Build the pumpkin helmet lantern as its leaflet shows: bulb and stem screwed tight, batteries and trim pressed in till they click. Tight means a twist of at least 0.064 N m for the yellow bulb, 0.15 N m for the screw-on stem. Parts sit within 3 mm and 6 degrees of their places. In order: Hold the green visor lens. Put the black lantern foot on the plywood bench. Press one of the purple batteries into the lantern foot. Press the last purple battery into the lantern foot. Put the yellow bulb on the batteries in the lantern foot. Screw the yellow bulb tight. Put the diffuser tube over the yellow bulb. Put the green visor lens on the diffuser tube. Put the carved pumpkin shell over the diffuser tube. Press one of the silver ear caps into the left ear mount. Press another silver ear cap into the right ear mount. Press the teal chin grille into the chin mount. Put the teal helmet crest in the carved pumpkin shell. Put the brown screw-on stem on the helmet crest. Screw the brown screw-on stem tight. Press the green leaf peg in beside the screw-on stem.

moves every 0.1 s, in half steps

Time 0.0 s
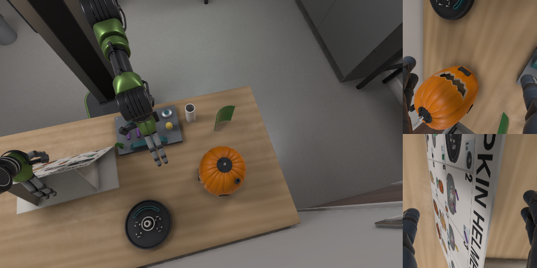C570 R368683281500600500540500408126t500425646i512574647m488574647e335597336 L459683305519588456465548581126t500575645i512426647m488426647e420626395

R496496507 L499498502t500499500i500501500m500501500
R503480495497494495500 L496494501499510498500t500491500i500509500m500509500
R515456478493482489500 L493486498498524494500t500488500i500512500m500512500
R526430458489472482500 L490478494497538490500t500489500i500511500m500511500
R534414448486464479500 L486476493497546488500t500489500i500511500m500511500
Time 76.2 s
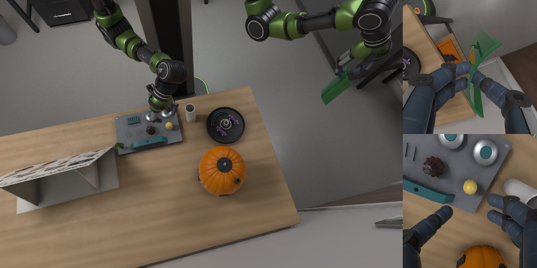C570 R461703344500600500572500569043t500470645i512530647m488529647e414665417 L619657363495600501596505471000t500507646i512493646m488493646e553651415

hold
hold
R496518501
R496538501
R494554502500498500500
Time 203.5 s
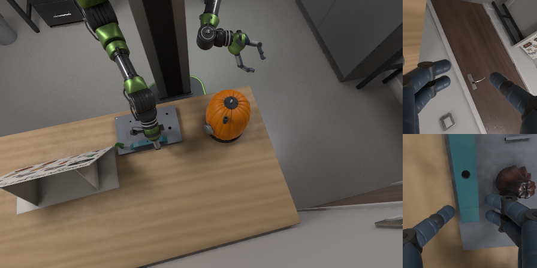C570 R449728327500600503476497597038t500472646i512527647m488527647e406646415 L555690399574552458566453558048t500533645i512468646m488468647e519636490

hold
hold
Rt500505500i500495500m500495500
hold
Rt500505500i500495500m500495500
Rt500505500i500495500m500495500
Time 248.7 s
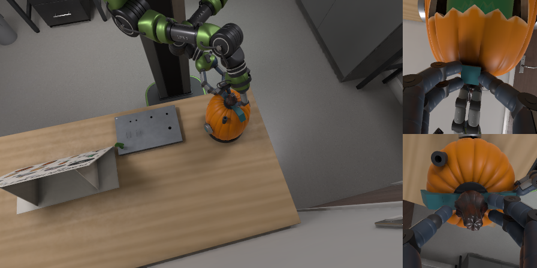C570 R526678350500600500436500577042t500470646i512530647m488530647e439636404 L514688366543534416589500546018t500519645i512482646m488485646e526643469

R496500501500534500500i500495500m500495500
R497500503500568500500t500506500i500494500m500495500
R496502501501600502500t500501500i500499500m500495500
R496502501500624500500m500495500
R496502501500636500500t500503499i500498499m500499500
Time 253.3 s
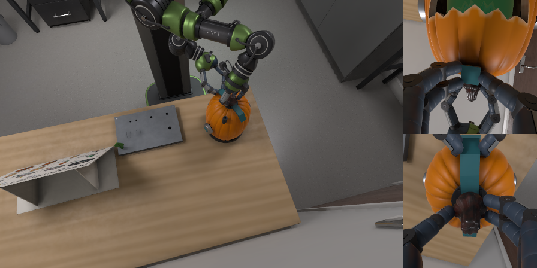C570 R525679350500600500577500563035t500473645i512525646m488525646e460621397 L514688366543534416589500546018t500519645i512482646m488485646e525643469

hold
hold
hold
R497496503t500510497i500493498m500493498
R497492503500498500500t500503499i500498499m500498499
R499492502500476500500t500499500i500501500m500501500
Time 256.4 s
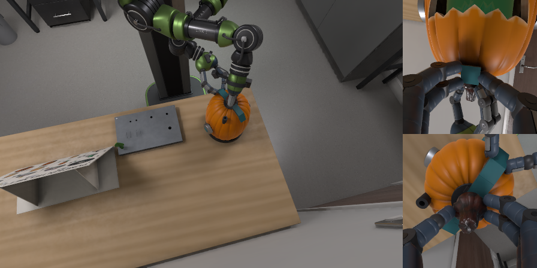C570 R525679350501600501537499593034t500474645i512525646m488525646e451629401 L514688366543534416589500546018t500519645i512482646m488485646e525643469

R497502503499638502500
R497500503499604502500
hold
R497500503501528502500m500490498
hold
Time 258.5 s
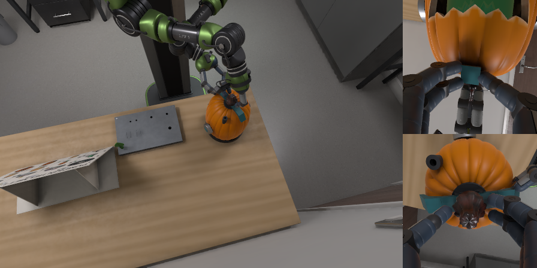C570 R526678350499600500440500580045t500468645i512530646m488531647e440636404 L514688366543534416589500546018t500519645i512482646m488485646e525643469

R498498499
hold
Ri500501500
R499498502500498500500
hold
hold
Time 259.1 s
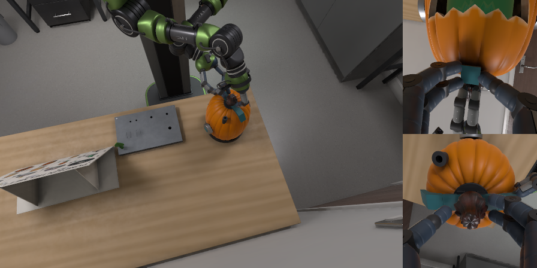C570 R526678350500600500434500575045t500468645i512531646m488531647e439636404 L514688366543534416589500546018t500519645i512482646m488485646e526643469

hold
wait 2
R498498501500516500500t500504500i500496500m500495500
R496500501500536500500
R496500501500572500500t500504500
R496500501500602500500t500504500i500496500m500495500
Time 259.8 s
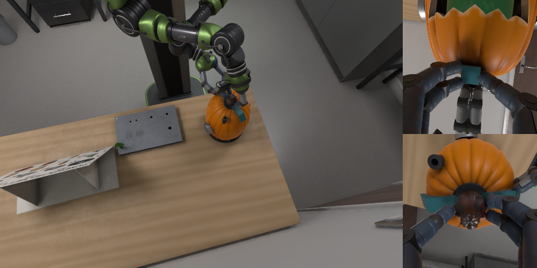C570 R526678350500600500446500584039t500471645i512528646m488527646e440636404 L514688366543534416589500546018t500519645i512482646m488485646e525643469

R496500501500626500500t500499500i500496500m500495500
R496502501498638501500m500499500
R496502501498642501500t500502499i500499500m500499499
R498502501498644501500t500509498i500498499m500496499
R498500501498644501500t500514497i500494499m500492498
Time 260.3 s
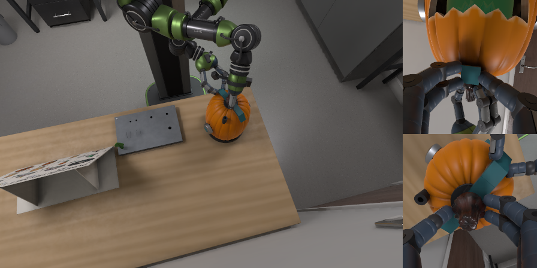C570 R525679350500600501528499596037t500470645i512525646m488525646e451629401 L514688366543534416589500546018t500519645i512482646m488485646e525643469

R496500501499638502500t500515496i500492498m500491498
R496500501499604502500m500491498
Rm500490498
hold
Rt500513497
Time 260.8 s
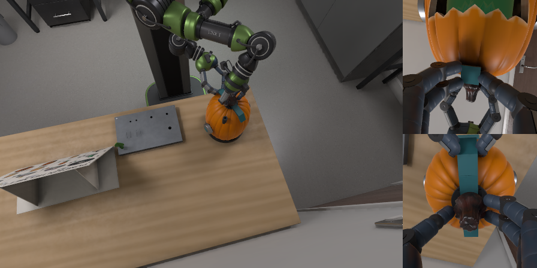C570 R525679350500600500579500561035t500472645i512525646m488525646e461621397 L514688366543534416589500546018t500519645i512482646m488485646e526643469

hold
hold
R497496503500502500500t500510498i500494499m500492499
R497492503500500500500t500503499i500498499m500497499
R497492503500478500500t500499500i500501500m500501500
R498492501500446500500t500498500i500502500m500502500
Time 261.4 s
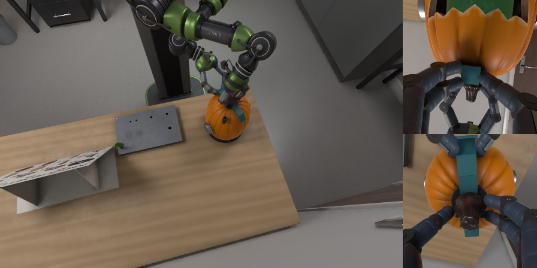C570 R525679350500600501579500561037t500471645i512526646m488526647e461621397 L514688366543534416589500546018t500519645i512482646m488485646e526643469

R499494502500410500500t500497500i500503500m500503500
R498496501500384500500
R498500501498368501500
R498500499498360499500i500502500m500503500
R498500501498358499500
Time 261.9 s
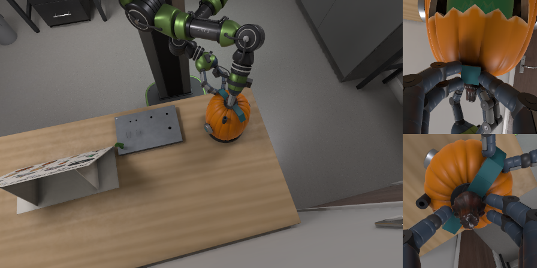C570 R526678350499600502521499598043t500469645i512529646m488529647e451630402 L514688366543534416589500546018t500519645i512482646m488485646e526643469

R498498499498358499500i500502500
R498498501498358499500
R498498501497364497500
R498498499497398497500
R499496498
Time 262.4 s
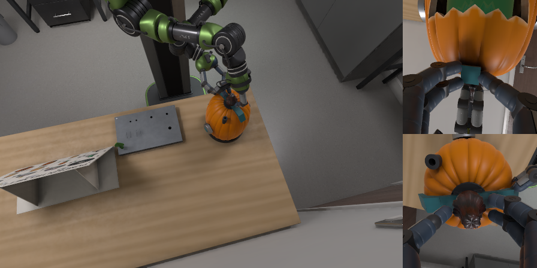C570 R526678350499600500437499578045t500468645i512531646m488531647e440636404 L514688366543534416589500546018t500519645i512482646m488485646e526643469

hold
R498498501499490498500
hold
hold
hold
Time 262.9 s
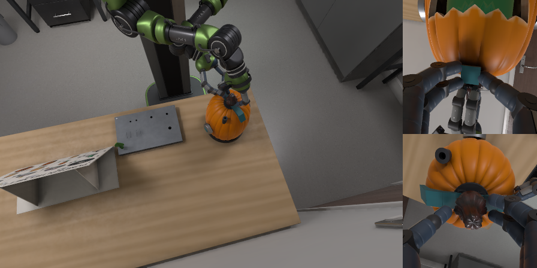C570 R526678350500600500428500570045t500468645i512531646m488531647e438637403 L514688366543534416589500546018t500519645i512482646m488485646e526643469

R498498501500516500500t500504500i500497500m500496500
R498498501500536500500i500496500m500495500
R499500502500574500500t500504500m500495500
R497500503500606500500t500501500i500496500m500495500
R497500503500632500500t500499500i500496500m500495500
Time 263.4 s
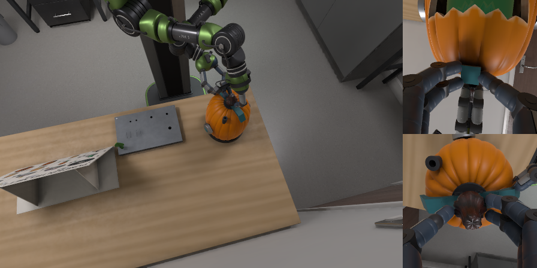C570 R526678350500600501451499587038t500471645i512527646m488526647e441635404 L514688366543534416589500546018t500519645i512482646m488485646e526643469

R496502501498644501500i500496500m500495500
R498502501498650501500i500496500m500500499
R498502499498652501500i500496500
R498500499498654501500i500501500m500498499
R496498499497646503500t500506499i500498499m500494499
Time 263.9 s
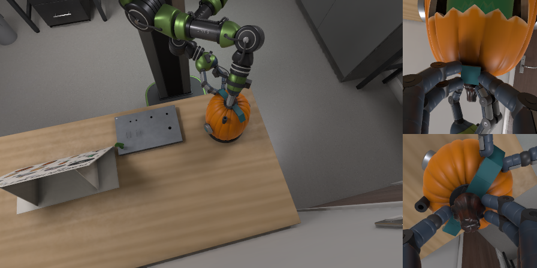C570 R526679350501600502543498590038t500469645i512523646m488525646e454627400 L514688366543534416589500546018t500519645i512482646m488485646e525643469

R496498499497608503500t500511497i500494498m500490498
R496498499499566502500t500514497i500491498m500488498
Ri500491498
Rt500511497m500488497
hold
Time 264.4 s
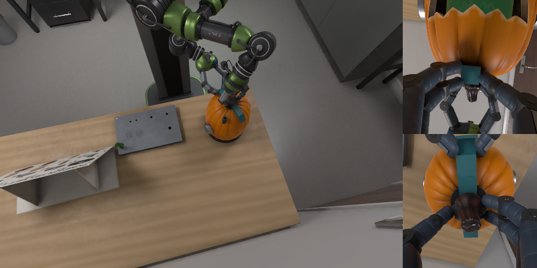C570 R525679350500600501580500560035t500472645i512523646m488524647e461621396 L514688366543534416589500546018t500519645i512482646m488485646e526643469

R496498501
Rt500508498i500493498m500491498
R496494501t500503499i500498499m500497499
R496490501t500499500i500501500m500501500
R496490501500476500500t500498500i500502500m500502500
R498492501500448500500t500497500i500503500m500503500
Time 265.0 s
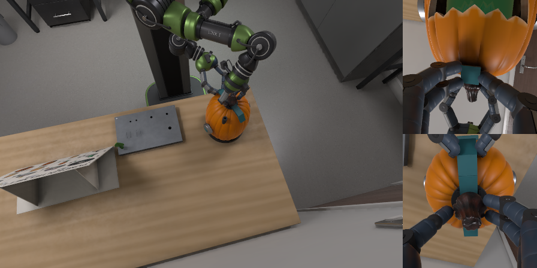C570 R525678350500600501577499563039t500470645i512525646m488527647e461621396 L514688366543534416589500546018t500519645i512482646m488485646e526643469

R499496502500412500500t500497500i500503500
R499498502498388501500t500499500m500502500
R499500502498374501500i500504500m500503500
R498500501498368501500m500503500
R498500501498366499500
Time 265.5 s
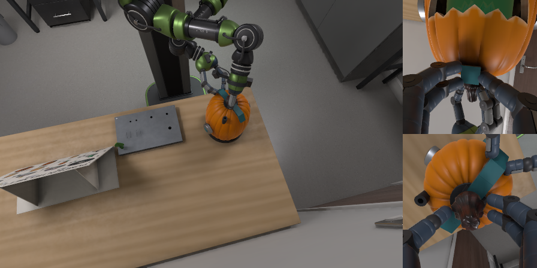C570 R526678350499600501515499599045t500468645i512530646m488530647e451629402 L514688366543534416589500546018t500519645i512482646m488485646e526643469

R498498499498372499500
R498498499498404499500
R498496499498442499500
Rt500500501
hold
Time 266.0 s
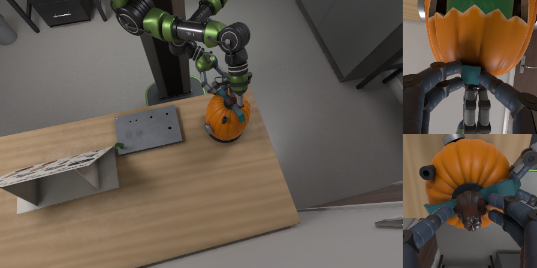C570 R526678350499600500465500594045t500468645i512530646m488531647e443634404 L514688366543534416589500546018t500519645i512482646m488485646e526643469

hold
Ri500501500
R497500503500502500500t500505500i500496501m500496500
R497500503500516500500t500506500m500495500
R497500503500536500500i500495500m500495500
R499500502500570500500t500501500i500494500m500495500
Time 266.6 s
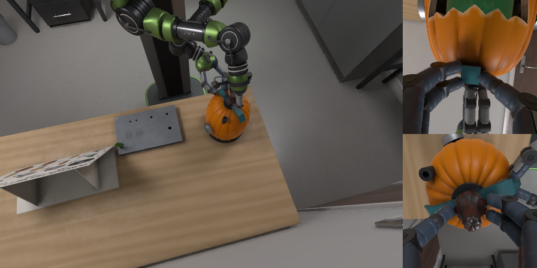C570 R526678350499600500470500595039t500471646i512528647m488527647e443634404 L514688366543534416589500546018t500519645i512482646m488485646e526643469

R497502503500604500500i500499500m500495500
R497502503500628500500t500503499i500499499m500499499
R496502501498640501500t500509498i500496499m500497499
R496502501498644501500t500515496i500492498m500494498
R496502501499640502500t500517495i500490498m500491498
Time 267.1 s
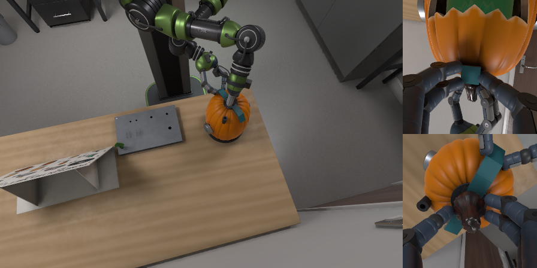C570 R526679350500600501545499589037t500471646i512526647m488525646e454627400 L514688366543534416589500546018t500519645i512482646m488485646e526643469

R495502503499606502500
R495500503t500515496i500490497
Ri500489497
hold
hold
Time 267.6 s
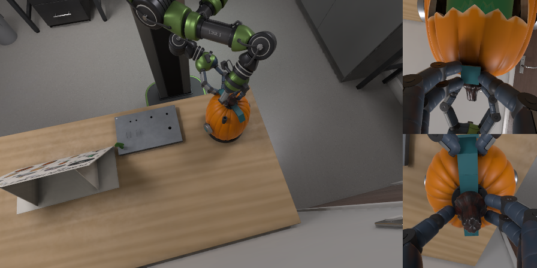C570 R525679350499600500580501560036t500473645i512527646m488525646e461621396 L514688366543534416589500546018t500519645i512482646m488485646e526643469

hold
R497498503502502499500t500511497i500492498m500493498
R497494505502498499500t500504499i500497499m500498499
R497494503502476499500t500499500i500501500m500501500
R499494504502446499500t500498500i500502500m500502500
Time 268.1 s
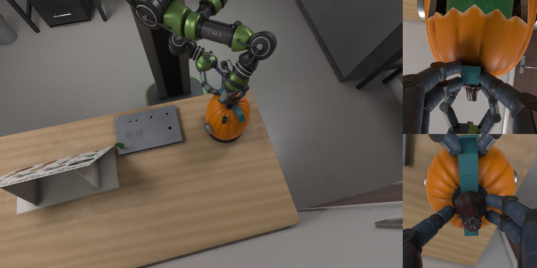C570 R525678350499600500578500563039t500472645i512528647m488527646e461621396 L514688366543534416589500546018t500519645i512482646m488485646e526643469

R499496504502412499500t500497500i500503500m500503500
R499498502500386500500t500497500
R498500501499372498500
R498500499498366499500m500502500
R498500499498364499500
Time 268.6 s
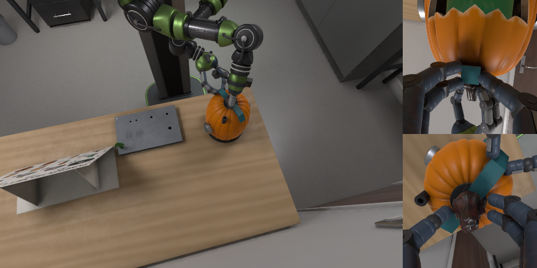C570 R526678350499600502515499599045t500468645i512531647m488530646e451629401 L514688366543534416589500546018t500519645i512482646m488485646e526643469

R498498499498370499500
R498498501498404499500m500501500
R498498501498442499500
R498498501
hold
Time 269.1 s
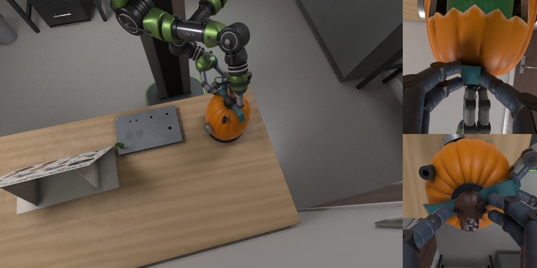C570 R526678350499600500465500594045t500468645i512531647m488531646e443635404 L514688366543534416589500546018t500519645i512482646m488485646e526643469

R498498501
hold
R498498501499504498500t500504500i500496500m500496500
R498498501499516498500i500495500m500495500
R496498501500536500500t500505500i500495500
R497500503500570500500t500501500i500495500m500495500
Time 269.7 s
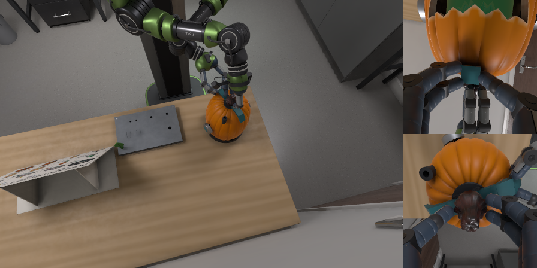C570 R526678350500600500470500595039t500471645i512527647m488527646e443634404 L514688366543534416589500546018t500519645i512482646m488485646e526643469

R497502503500604500500t500499500i500500499m500495500
R497502503500628500500i500501500
R498502501498640501500t500504500i500498500m500499500
R498500501498646501500t500510498i500493499m500496499
R496500499499640502500t500516496i500489498m500492498
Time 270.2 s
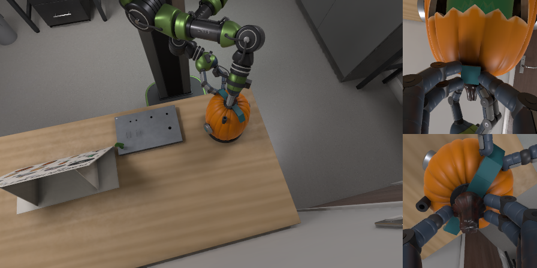C570 R526679350500600501545499589037t500471646i512525646m488525647e454627400 L514688366543534416589500546018t500519645i512482646m488485646e526643469

R494500502499606502500t500516495i500490497m500490497
Ri500490497
Rm500489497
R497498503t500514496
hold
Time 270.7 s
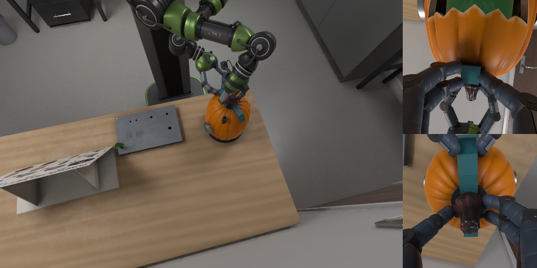C570 R525679350500600500580500560035t500473645i512524646m488525647e461621397 L514688366543534416589500546018t500519645i512482646m488485646e526643469

hold
R497496503500502500500t500511497i500492498m500492498
R497492503500500500500t500504499i500497499m500497499
R499492502500478500500t500499500i500501500m500501500
R499492502500448500500t500498500i500502500m500502500
R499494502500416500500t500497500i500503500m500503500
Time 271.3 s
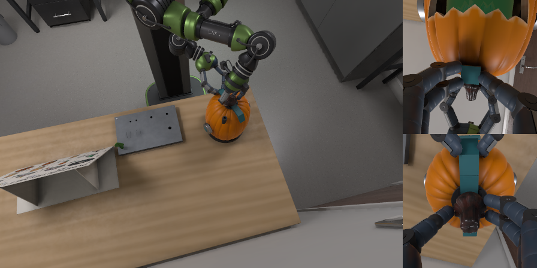C570 R525678350499600501575500566038t500471645i512526646m488526647e460622397 L514688366543534416589500546018t500519645i512482646m488485646e526643469

R498498501500396500500t500497500i500503500m500503500
R498500501500384500500
R498500499499380498500t500498500
R498500499498380499500t500499500i500501500
R498498499498380499500t500501500i500502500m500502500
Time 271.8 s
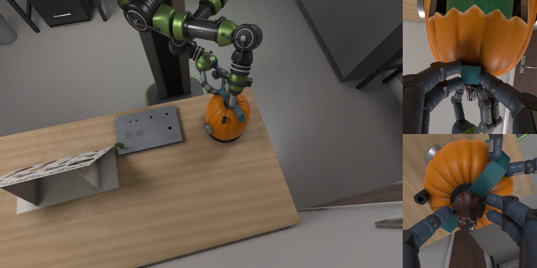C570 R526678350499600501513499599044t500468645i512528646m488529647e450630402 L514688366543534416589500546018t500519645i512482646m488485646e526643469

R498498501498378499500t500501500
R498498501498384499500i500502500
R498498501498414499500
R498498499498448499500
Rt500499500
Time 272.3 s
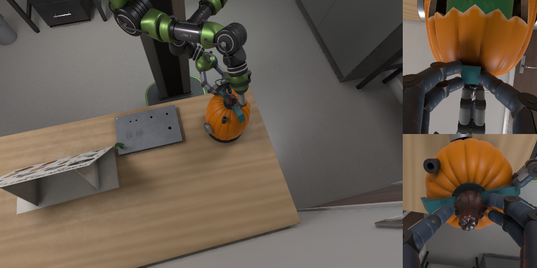C570 R526678350499600500449500586045t500468645i512531646m488531647e441635404 L514688366543534416589500546018t500519645i512482646m488485646e526643469

R498500501499492498500
hold
hold
R496498501500516500500t500503500i500496500m500496500
R496498501500534500500t500504500i500495500m500495500
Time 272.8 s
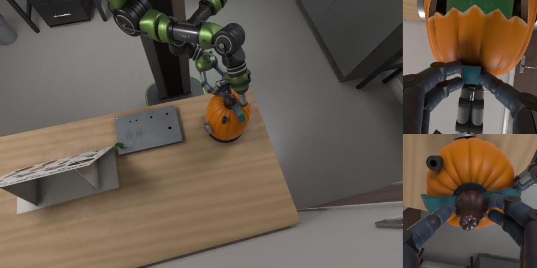C570 R526679350500600499447500585045t500468645i512530646m488530647e440636404 L514688366543534416589500546018t500519645i512482646m488485646e526643469

R497498503500566500500m500495500
R497500503500594500500t500504500i500495500m500495500
R497500503500616500500t500504500i500500501m500495500
R498500501500626500500t500499500i500501500m500495500
R496502501498630501500t500504499i500496499m500497499
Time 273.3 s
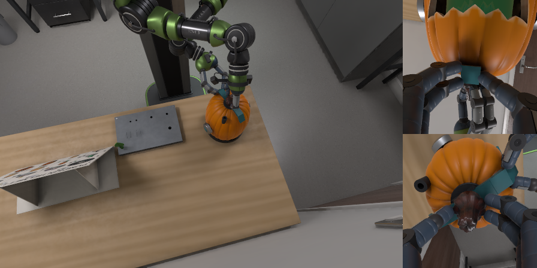C570 R526679350500600501501499600038t500471645i512527647m488524647e448632403 L514688366543534416589500546018t500519645i512482646m488485646e526643469

R494502502498630501500t500510497i500490497m500495498
R494500502498630501500t500515496i500490497m500493497
R494498502499624502500t500511497i500495498m500494498
R496498501499594502500t500512497i500494499m500493498
Rt500513497i500493499m500491498
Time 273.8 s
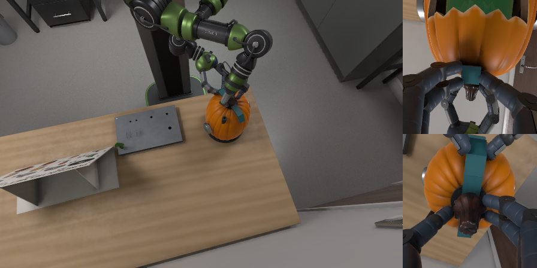C570 R525679350500600501573500569036t500471645i512524646m488525646e459623398 L514688366543534416589500546018t500519645i512483646m488485646e526643469

Rt500514496i500492498m500489497
hold
hold
hold
Rt500511498i500494499m500492498 Lt500492497i500509497m500503499
Rt500504499i500498499m500497499 Lt500497499i500503499m500501500
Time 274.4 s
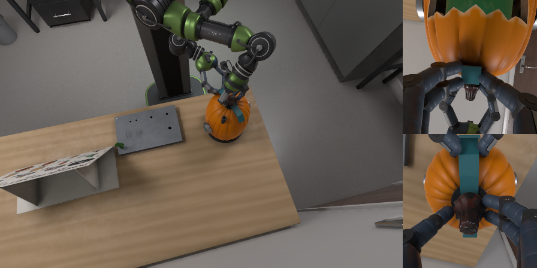C570 R525679350499600500579500561036t500471645i512524646m488525646e461621397 L514688366543534416589500546018t500520645i512483645m488486646e526643469

Rt500499500i500501500m500501500 Lt500501500i500499500m500499500
Rt500498500i500502500m500502500 Lt500502500i500498500m500497500
Rt500497500i500503500m500503500 Lt500503500i500496500m500496500
Rt500497500i500503500m500503500 Lt500504500i500495500m500495500
Ri500503500 Lt500512500i500487501m500485501
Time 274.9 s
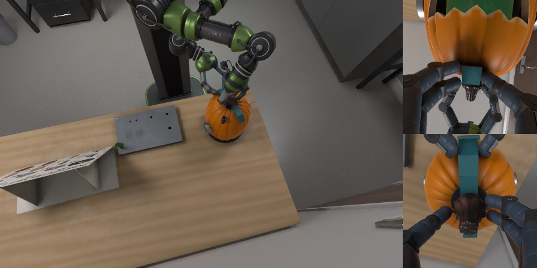C570 R525679350499600500580500560043t500468645i512527646m488529646e461621397 L514688366543534416589500546027t500524646i512478646m488481646e526643469

Rt500499500i500504500m500503500 L498498501t500514500i500489501
R496498501 Lt500510500
Ri500503500m500502500 Lt500503500
R496496501500498500500 L497498505t500499500i500498500
R496482501500488500500m500501500 L490492517t500498500
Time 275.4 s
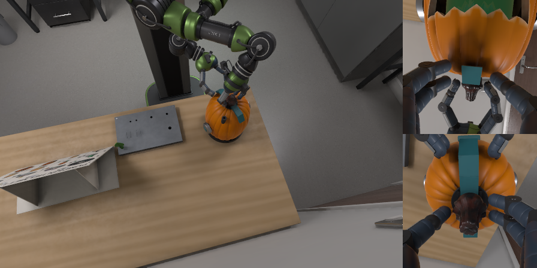C570 R525679350499600500580500560047t500467645i512531646m488531646e461621397 L514688366543534416589500546048t500534646i512469646m488469647e525643469

R498466501500474500500 L484488535501502502500m500499500
R499450502500462500500 L487494555505506505500
R497440503500454500500 L502504572515512511500
R490432501501452498500 L527518582525516516500
R476432494501452498500 L556526587535516522500
